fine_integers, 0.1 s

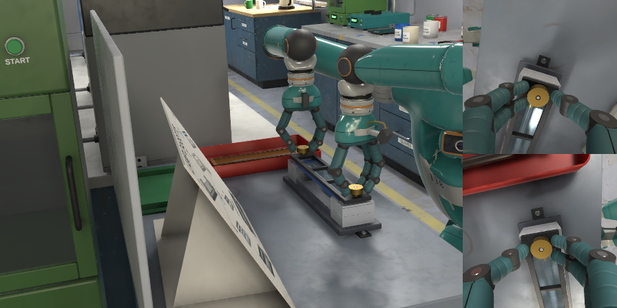R 339 -275 912, 1 1 -100, -89 46 -1, 28, tips 0 -23 145, 12 22 147, -12 22 147. L 429 -17 910, 1 0 -100, 100 -8 1, 28, tips 0 23 145, 12 -22 147, -12 -22 146. Base. Camera 1182 711 1334, -52 -79 -32, -83 56 -6
33930,-27520,91203,-16319,26715,-5,2834,0,-2317,14546,1151,2242,14661,-1152,2212,14683,42900,-1749,90997,22991,21273,124,2796,0,2310,14519,1151,-2204,14677,-1151,-2189,14648,0,0,0

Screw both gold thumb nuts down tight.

33878,-27438,91203,-22679,21581,-95,2817,0,-2349,14543,1152,2253,14655,-1151,2223,14677,42845,-1658,90897,16944,26370,157,2756,0,2311,14513,1151,-2215,14671,-1151,-2200,14643,-23,-10,-2
